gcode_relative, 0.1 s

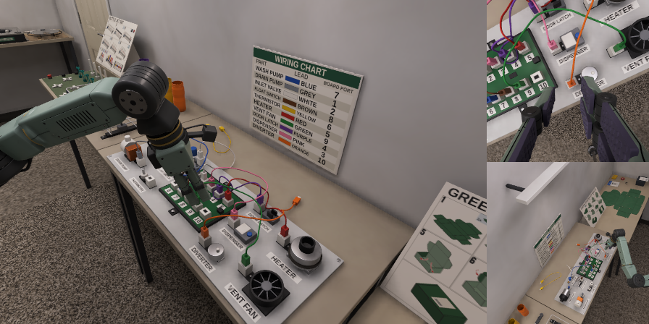R 791 -33 1056, 31 -5 -95, -45 -89 -10, 30. Base. Camera 548 -439 1450, 56 60 -57, 75 -66 3

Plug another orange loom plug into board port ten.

G91 G1 X10.9 Y0.4 Z-1.0 A0.2 B2.7 C-1.7 S30.2
